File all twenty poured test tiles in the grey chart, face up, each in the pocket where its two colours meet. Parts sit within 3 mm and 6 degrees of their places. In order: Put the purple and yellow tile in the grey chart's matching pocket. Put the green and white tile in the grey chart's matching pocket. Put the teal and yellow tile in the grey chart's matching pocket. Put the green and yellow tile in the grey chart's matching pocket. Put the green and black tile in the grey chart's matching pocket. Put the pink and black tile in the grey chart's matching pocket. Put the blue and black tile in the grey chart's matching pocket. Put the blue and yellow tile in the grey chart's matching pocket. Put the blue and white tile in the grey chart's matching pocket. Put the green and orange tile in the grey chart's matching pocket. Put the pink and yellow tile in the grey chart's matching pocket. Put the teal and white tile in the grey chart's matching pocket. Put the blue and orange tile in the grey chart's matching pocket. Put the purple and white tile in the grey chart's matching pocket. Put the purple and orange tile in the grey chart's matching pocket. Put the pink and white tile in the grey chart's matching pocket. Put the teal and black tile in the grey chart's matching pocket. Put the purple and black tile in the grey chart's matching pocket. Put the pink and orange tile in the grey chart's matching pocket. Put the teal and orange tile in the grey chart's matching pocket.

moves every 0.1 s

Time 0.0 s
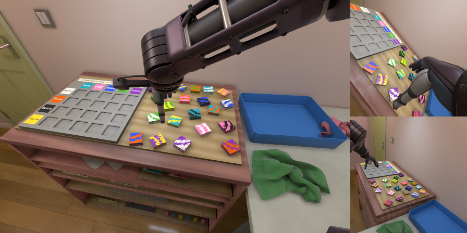C544 R490568330500600500494500600081t513490603i518589604m503590605r489590602l476588586e549495284 E496544

R499500499
B503502504
B510506515
B519512530
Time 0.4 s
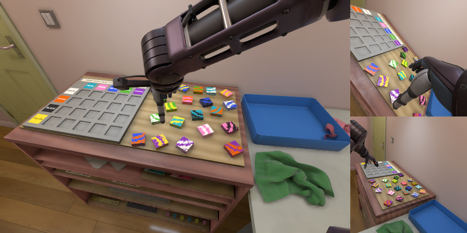C544 R490568330499600500494500600081t513490603i518589604m503590605r489590602l476588586e549495284 E496544

R496501503 B528518546
B536524558
B542528567
B546531573
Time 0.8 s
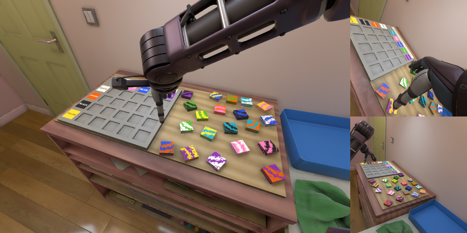C544 R489568330500600500494500600081t513490603i518589604m503590605r489590602l476588586e551495280 E496544

B547531576
B547532577
B545530573
B540527564
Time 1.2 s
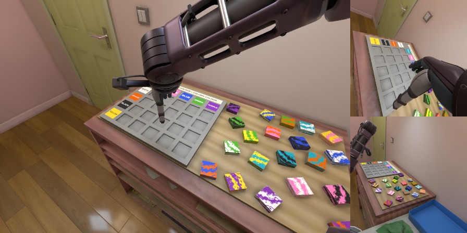C544 R490568330500600500494500600081t513490603i518589604m503590605r489590602l476588586e552495280 E496544

B534522554
B525516540
B516510526
hold
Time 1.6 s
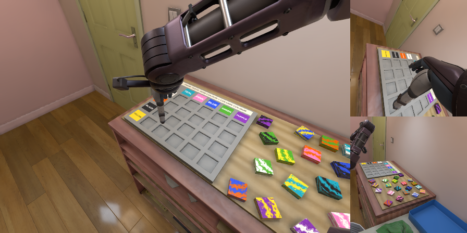C544 R490568329500600500494500600081t513490603i518589604m503590605r489590602l476588586e550494282 E496544

hold
hold
hold
hold
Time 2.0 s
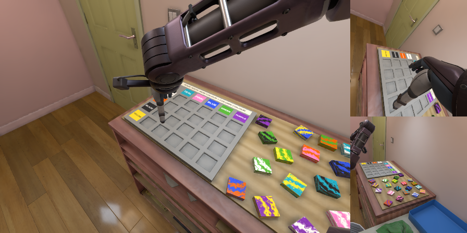C544 R490568330499600500494500600081t513490603i518589604m503590605r489590602l476588586e549495284 E496544

hold
hold
hold
hold
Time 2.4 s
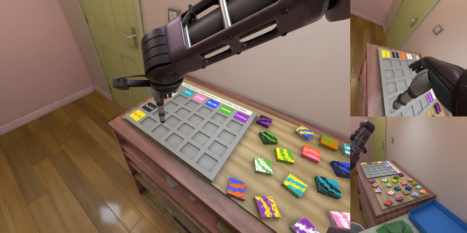C544 R490568330500600500494500600081t513490603i518589604m503590605r489590602l476588586e549495284 E496544

E490502
E465507
E433514
E409519
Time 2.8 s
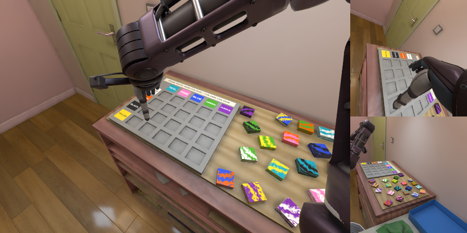C546 R474567328500600500479500598081t513490603i518589604m503590605r489590602l476588586e540494292 E487546

E405520
E423516
hold
hold
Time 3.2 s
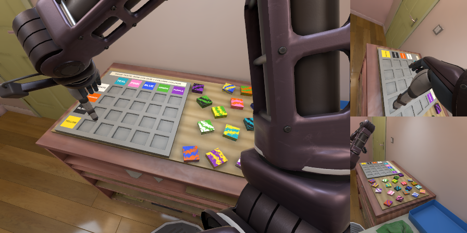C550 R446566317500600500450500587081t513490603i518589604m503590605r489590602l476588586e519493302 E470549

hold
hold
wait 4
Rr500495501l500499500
Ri501500500m501500500r500472498l501485506
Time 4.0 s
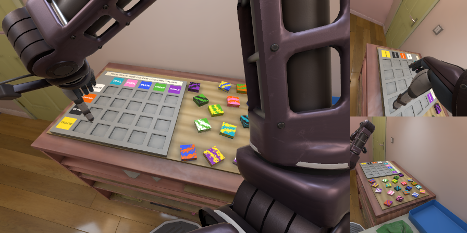C550 R444566316500600500449500586081t513490603i518589604m503590605r489589602l476587586e518493302 E469550

Ri502500500m502500500r501448478l504459500
Rr502453460l506448479
Rr501474458l504463462
Rr501493477l501486466
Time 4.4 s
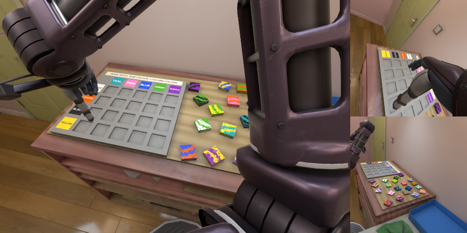C550 R444566316500600500449500586081t513490603i520589604m505590605r491534566l482534569e518493302 E469550

Rr500499493l500499482
Rr500500498
Rr500501496l501500497
R501501499499499499500r501500498
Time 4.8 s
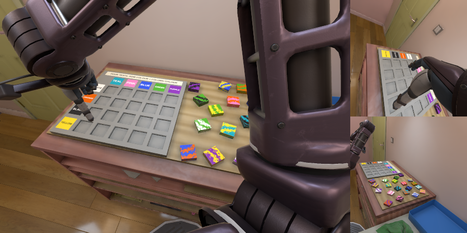C550 R444566316500600500449500586081t513489603i520589604m505590605r491533558l482533551e518493302 E469550

R504503499498496498500r500500498
R509506498496493496500r500500499e512510514
R514509498494490495500e518516521
R518512498492487494500e523522526
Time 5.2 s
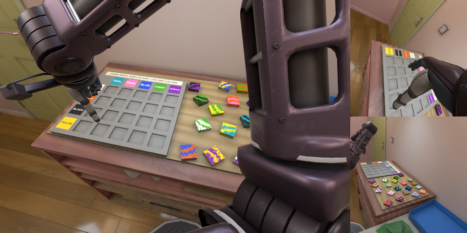C550 R448568315504600495442506581081t513489603i520589604m505590605r492534556l482533550e522496307 E469550

R522513499490484494500e529526528
R527515499489480494500e534532529
R532516500489477495500e540538529
R536518500489475497500e545544526
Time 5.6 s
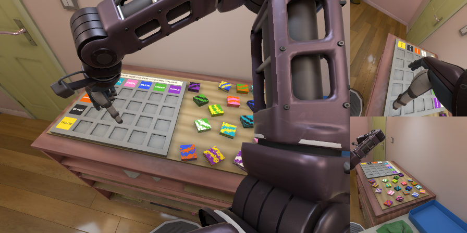C550 R458574315514598484425521563081t513489603i520589604m505590605r492534556l482533550e534508318 E469550

R540519501489474499500e550549521
R545520501490472501500e554551513
R548520501492472503500e557552505
R551521501494472506500e558553496
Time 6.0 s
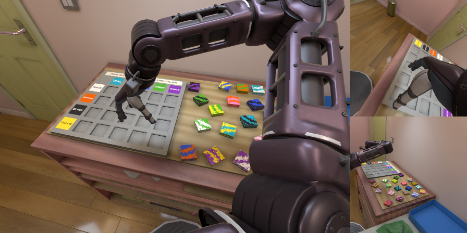C550 R475581315520595478408526529081t513489603i520589604m505590605r492534556l482533550e554527323 E469550

R553522500496472508500e559552487
R555522498498473509500e560545477
R555520496500475510500e557540469
R554518494502478510500
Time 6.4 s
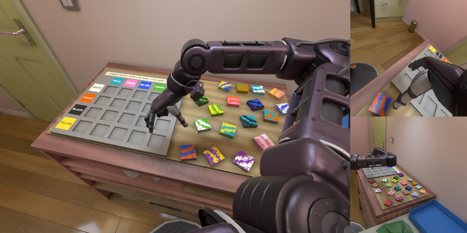C550 R496590315516597481401515495081t513489603i520589604m505590605r492534556l482533550e577545315 E469549

R552517492504480510500
R549515490505482509500
R544512489506484508500
R539508489506486507500
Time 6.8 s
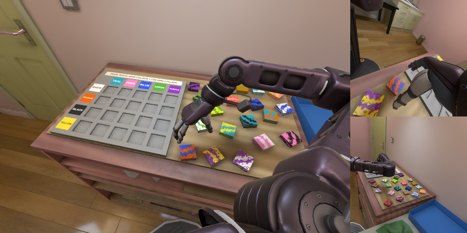C550 R515596312507599489404503472081t513489603i520589604m505590605r492534556l482533550e593553299 E469550

R534506489506487506500
R529504490506489504500
R522503491505492503500
R516502493504494502500
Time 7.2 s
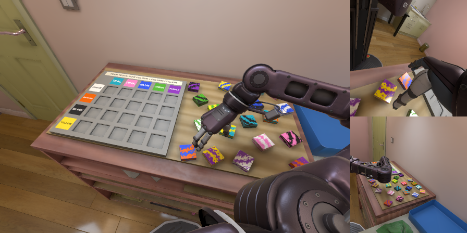C550 R527598308501600498409500458081t513489603i520589604m505590605r492534556l482533550e601556285 E469550

R509501496
R503500498501498500500
hold
hold
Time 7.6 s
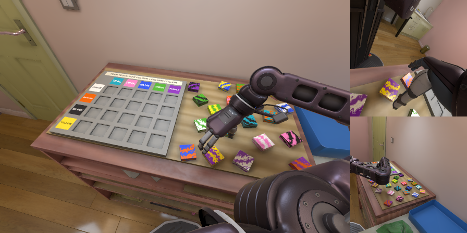C550 R529598307499600500411500455081t513489603i520589604m505590605r492534556l482533550e602556282 E469550

hold
hold
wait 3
R499507500t500509501i500488501m500491500
R499516500500500499500t500512501i500487501m500488500
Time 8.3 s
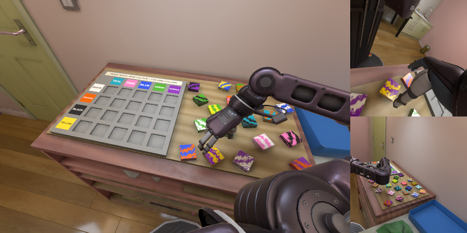C550 R529599307500600500411500455077t513494604i520582606m505585605r492534556l482533550e602556282 E469550

R500524501t500507501i500494500m500488500
R501526501t500505500i500497500m500495500
R501524501t500504500i500498500m500499500
R500519500t500512501i500493501m500497500r500500498l500500499
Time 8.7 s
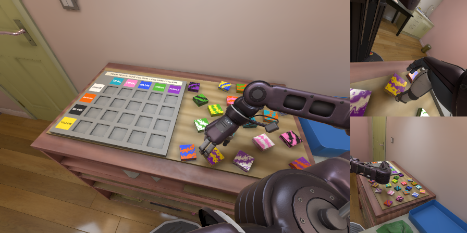C550 R530609308500600500411500455062t513502605i520576605m505577605r492534556l482533550e602556283 E469550

R500514500t500504500i500498500r500500499l500500501
R500508500t500499500i500501500m500499500r500501500l500500501
R499504500m500501500r500500501l500500501
hold
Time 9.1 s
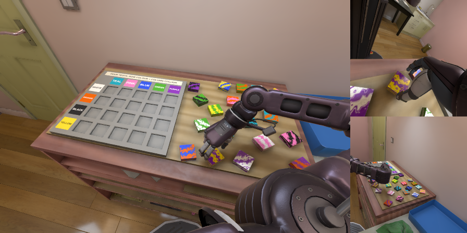C550 R530612308500600500411500455059t513504605i520576606m505575605r492534555l482533550e601556283 E469550

hold
hold
R500507499
R500514499
R500517500
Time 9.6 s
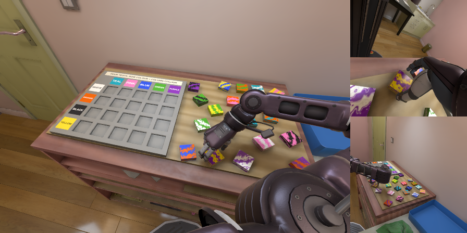C550 R530615308500600500411500455060t513503605i520576606m505576605r492534556l482533550e601555284 E469550

R499513500
R499508500
hold
hold
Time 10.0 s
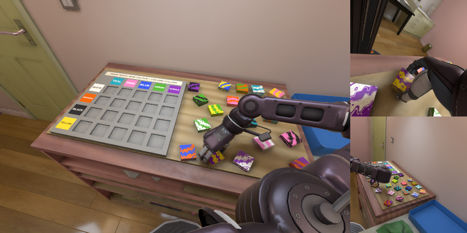C550 R530618308500600500411500455060t513503605i520576606m505576605r492534556l482533550e601555285 E469550

hold
R498501500t500510500i500489500m500488500
hold
Rt500510500i500490500m500488500
Rt500501500i500501500m500499500
Rt500509499i500499499m500497498r500500498l500500498
Rt501517498i499495499m500493498l501500498
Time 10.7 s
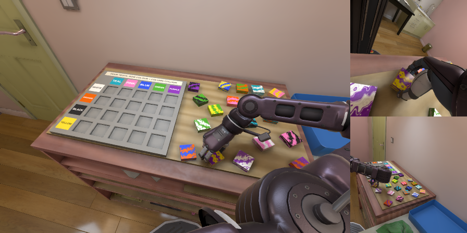C550 R530619308500600500411500455048t513508605i520569605m505569605r492534555l482533549e601555285 E469550

R499497500t501518498i499493499m500491498r500500497
R499493499t501518497i499490499m500489498l501500498
R499485499t501518497i500489499m500488498r500500498
R497479500500501500500i500490499r500500498l500500498
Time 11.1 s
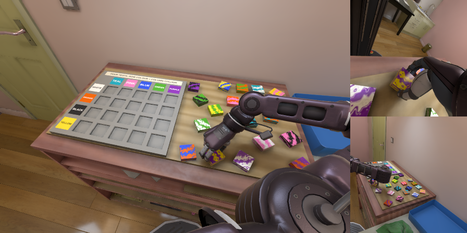C550 R530615308500600500411500455047t513509604i520568605m506568605r492533552l483533547e601555284 E469550

R487473503500505500500t501519497r500500498l500500498
R474471507500511500500
R460476512500516500500r500500498l500501498
R450483514500520500500
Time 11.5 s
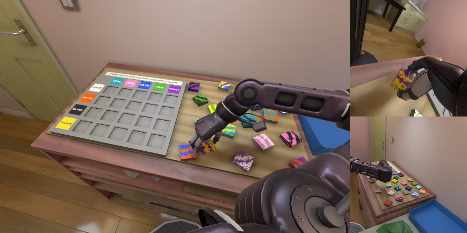C550 R520605311501600500405501469047t513509604i520568605m506568605r492533550l482533545e599554288 E469550

R446491515500521501500
R445495515500522501500r500501498l500501499
R446500515500522501500
R446503514500522500500
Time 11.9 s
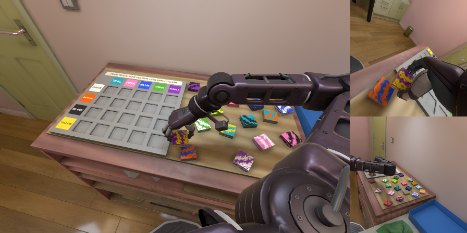C550 R499604317500600499400500497047t513509604i520568605m506568605r492534548l482534544e588553305 E469550

R450506513501520500500
R457509511501517501500r500501499l500501499
R467512509501514501500e470497524
R476514506500510501500e475498517
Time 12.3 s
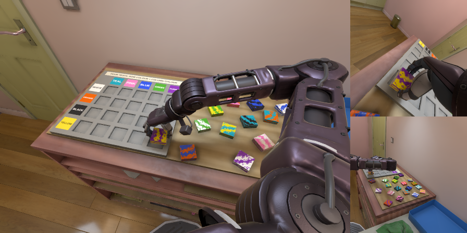C550 R484608321500600500402500519047t513509604i520568605m506568605r492535547l482535543e574553318 E469550

R485512504501506500500
R493510501501503500500
R497505500
hold
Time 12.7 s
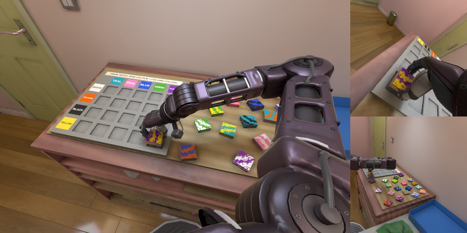C550 R481611322500600500403500523047t513509604i520568605m506568605r492535547l482535543e570553321 E469550

R500501499500500500500
R500500499
hold
R499502500
R499507500
